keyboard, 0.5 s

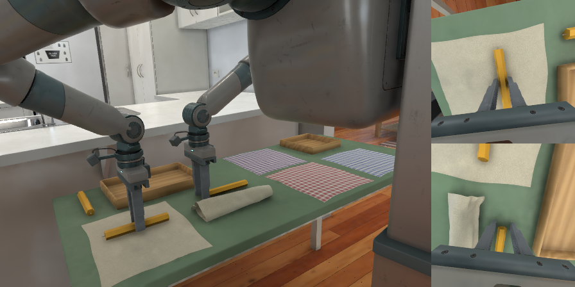R -63 396 882, 0 100 0, -51 0 86, 38. L -227 394 707, 0 100 0, -52 0 86, 27. Base. Camera 413, -1 25 97, 100 5 0

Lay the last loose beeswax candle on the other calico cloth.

L> z7
